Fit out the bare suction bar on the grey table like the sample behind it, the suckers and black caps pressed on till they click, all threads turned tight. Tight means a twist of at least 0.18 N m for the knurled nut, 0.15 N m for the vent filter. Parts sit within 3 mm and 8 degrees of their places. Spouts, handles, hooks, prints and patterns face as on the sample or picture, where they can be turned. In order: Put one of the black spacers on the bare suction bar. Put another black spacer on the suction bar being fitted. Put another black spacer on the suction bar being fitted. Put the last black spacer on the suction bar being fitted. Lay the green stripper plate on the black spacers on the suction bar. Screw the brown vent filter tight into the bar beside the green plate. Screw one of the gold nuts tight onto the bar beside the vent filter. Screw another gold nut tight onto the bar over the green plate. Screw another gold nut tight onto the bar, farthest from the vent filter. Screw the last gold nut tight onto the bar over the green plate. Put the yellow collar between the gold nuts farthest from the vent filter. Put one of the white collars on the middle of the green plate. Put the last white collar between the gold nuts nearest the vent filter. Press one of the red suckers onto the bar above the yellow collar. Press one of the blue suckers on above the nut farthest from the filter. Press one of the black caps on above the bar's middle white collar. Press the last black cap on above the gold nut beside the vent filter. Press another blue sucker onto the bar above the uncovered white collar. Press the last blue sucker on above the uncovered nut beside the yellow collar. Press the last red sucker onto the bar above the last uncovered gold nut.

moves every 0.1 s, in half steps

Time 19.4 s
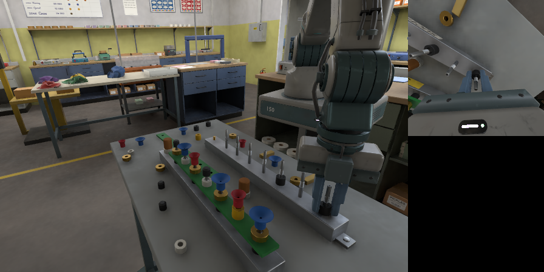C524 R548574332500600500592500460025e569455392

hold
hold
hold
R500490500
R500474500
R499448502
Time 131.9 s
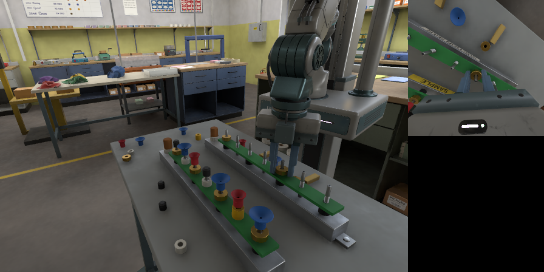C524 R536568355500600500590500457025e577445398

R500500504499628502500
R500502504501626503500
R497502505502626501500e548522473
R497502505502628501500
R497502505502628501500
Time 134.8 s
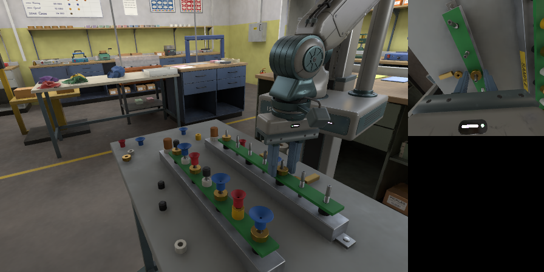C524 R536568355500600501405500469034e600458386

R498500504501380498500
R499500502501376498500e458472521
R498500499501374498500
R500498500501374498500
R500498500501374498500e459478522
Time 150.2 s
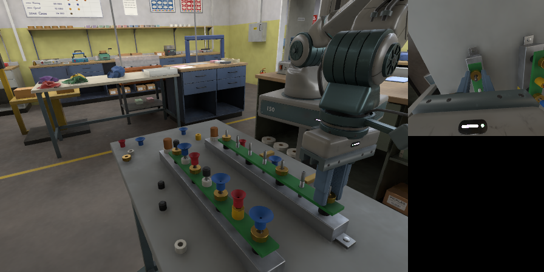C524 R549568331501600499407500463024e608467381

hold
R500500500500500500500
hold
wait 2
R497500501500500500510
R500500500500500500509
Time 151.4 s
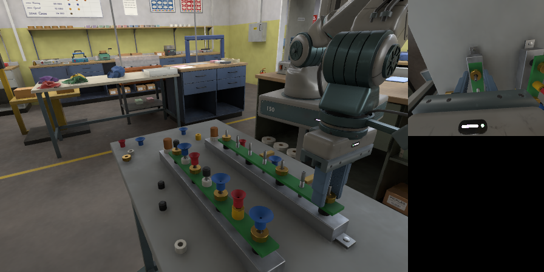C524 R548568332500600500411500455033e607466382

R496502503500384500500
R499500502501376498500e467474512
R500500500501376498500
R503500499500376500500
R500498500500376500500
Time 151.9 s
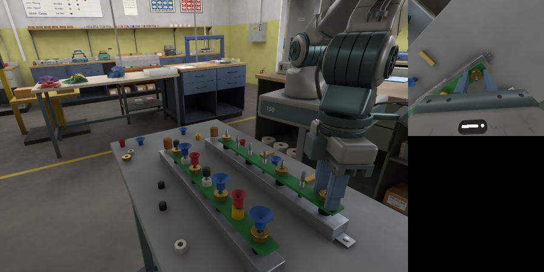C524 R548568332500600500494500400033e598460385

R499498502501376498500e462480512
R500498500501376498500
R500500500500374500500
R500498500500374500500
R500498500500376500500
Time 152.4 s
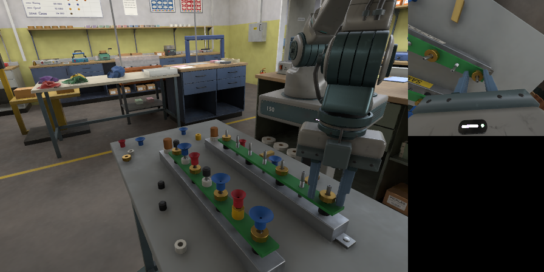C524 R548568332500600500586500450033e587454388

R501498498501376498500e462488512
R500500500501376498500
R500500500500376500500
R500498500500376500500
R502498501500376500500
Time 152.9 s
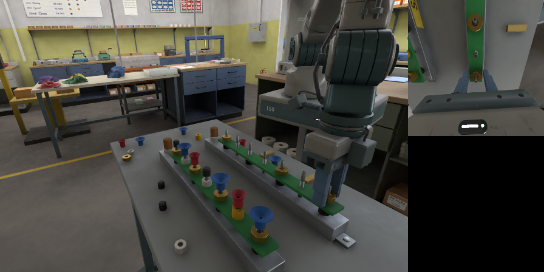C524 R548568332500600500578500562033e577452392

R500498500500376500500
R500500500500376500500e461498514
R500498500500376500500
R500500500500376500500
R500500500498380499500e461502514
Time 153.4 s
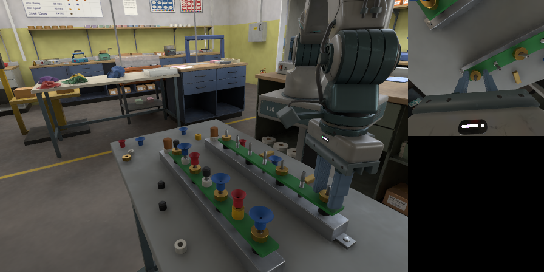C524 R548568332499600500481500598033e566451395

R500500500499416497500
R500500500500466500487
R500500500500534500500
R502500501500588500500
R500500504500620500500
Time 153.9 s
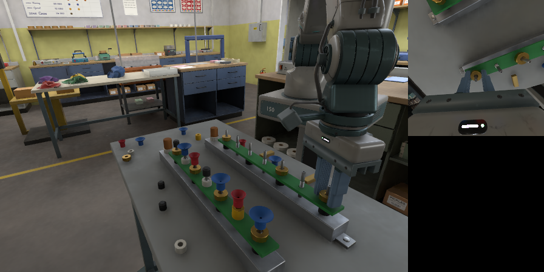C524 R548568332500600500492500600025e565451396

R498500504502628501500
R498500504503630499500
R498500504500630500500e548504482
R498500504500628500500
R498502504502628501500
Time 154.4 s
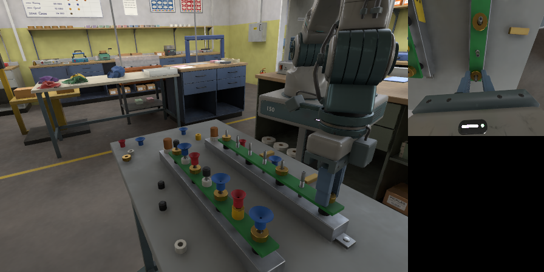C524 R548568332500600500580500560025e576452392

R498502504502628501500
R498502504502628501500
R496502503502628501500e549514483
R496502503502628501500
R496502503502628501500
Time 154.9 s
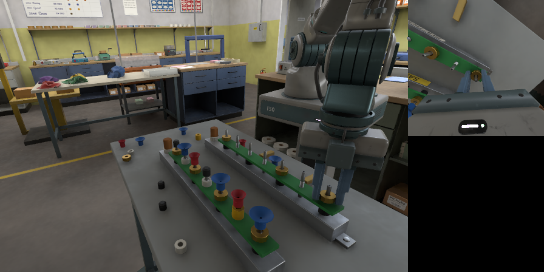C524 R548568332501600500583500445025e587454388

R495502504501628503500
R495502504501628503500
R494502503501628503500e547524484
R494502503501628503500
R493502505501628503500
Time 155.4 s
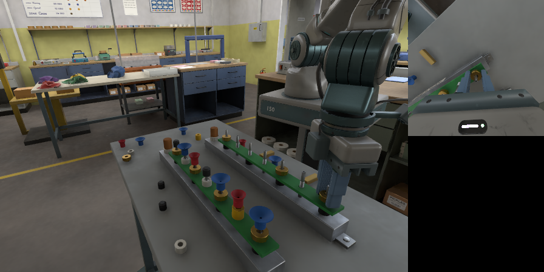C524 R549568332501600500488500401025e598459385

R493502505501628503500
R495502506501628503500e541532485
R494502508501628503500e541534485
R494502508501626503500e539536486
R494502508501588503500e526526489
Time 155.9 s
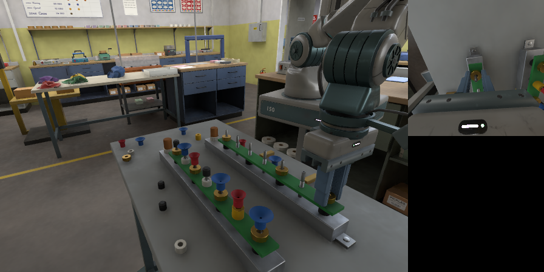C524 R549568331501600500410500456025e607466382

R494502508502540501500
R494502508502510501500
hold
R499500502500500500500
hold
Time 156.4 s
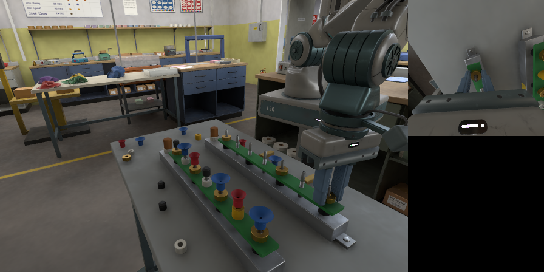C524 R549568331501600499404501473025e608468381

hold
hold
R500500500
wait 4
R500500500500500500510
R500500500500500500509
hold
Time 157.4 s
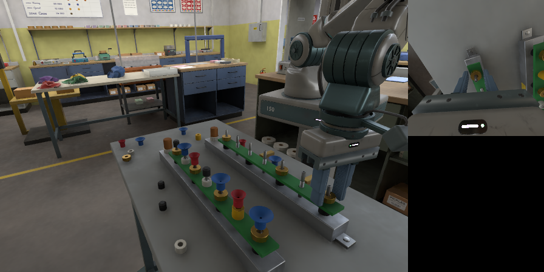C524 R549568331501600499404501473033e608468381

hold
R498500504502478501500
R495500506502430501500
R495500506502392501500
R496500503500376500500e467472512
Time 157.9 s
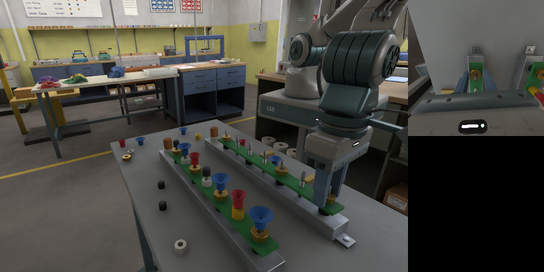C524 R548568332500600500416500445033e605464382

R499500502501374498500
R500500500501372498500
R498498499500372500500
R500498500500372500500e464478513
R502500501501374498500
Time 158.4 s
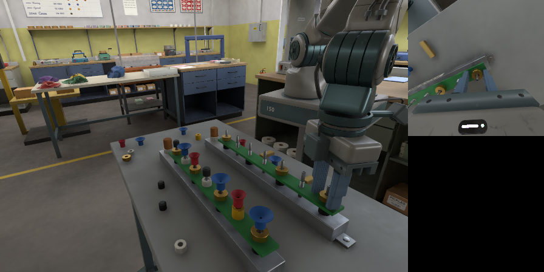C524 R548568332500600500523500403033e595458386

R500500500501374498500
R498500499500374500500
R500498500500374500500e462484512
R503500499501374498500
R503500499501372498500
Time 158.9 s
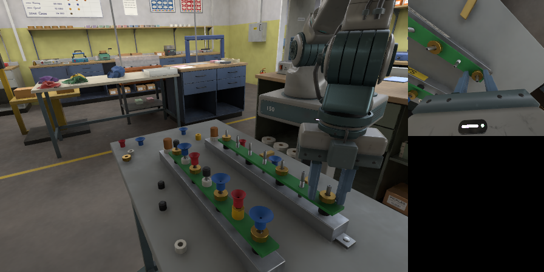C524 R548568332500600500597500477033e585453389

R500500500500372500500
R500498500500374500500
R500498500500374500500e461494514
R500500500500374500500
R502500501500374500500
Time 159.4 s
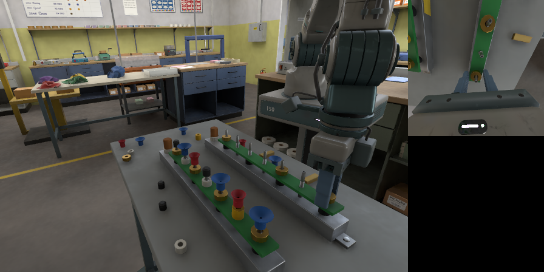C524 R548568332500600500563500577033e574451393

R500500500501374498500
R500500500501374498500e460500513
R500500500498374499500
R503500499498396499500
R500498500500444500500
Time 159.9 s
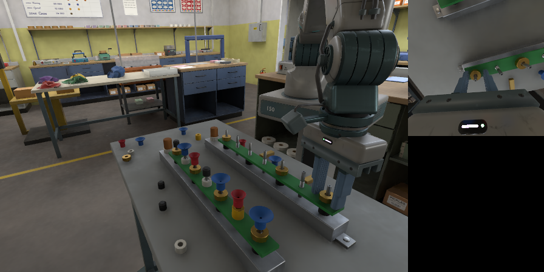C524 R548568332500600500463500593033e563452396

R500500500500506500486
R500500500500568500500
R499500502500610500500
R499502502500626500500e548498484
R498502504500628500500
